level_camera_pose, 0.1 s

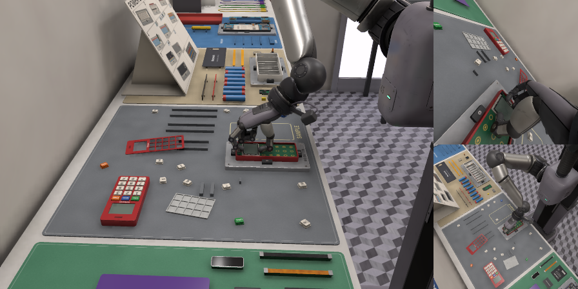R 70 453 749, -7 100 -1, -100 -7 3, 18, tips 14 18 91, 14 60 92, 5 38 54, -8 35 49. Base. Camera 473, 0 50 87, 100 1 0
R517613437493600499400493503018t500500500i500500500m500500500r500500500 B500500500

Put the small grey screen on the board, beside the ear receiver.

R517613437493600499400493503015t500501499i500499499
